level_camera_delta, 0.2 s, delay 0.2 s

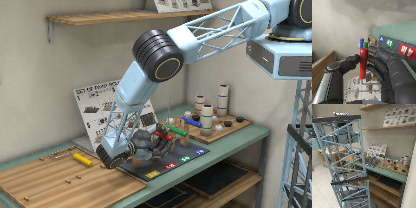R 41 619 1429, 70 6 71, -4 100 -4, 18, tips 0 -21 175, 30 19 177, 0 20 178, -30 19 178. Base. Camera 750, 0 32 95, 100 -1 0

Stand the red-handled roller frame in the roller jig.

R500503500500499500485t500517493i500492497m500489496r500491497 B500500500
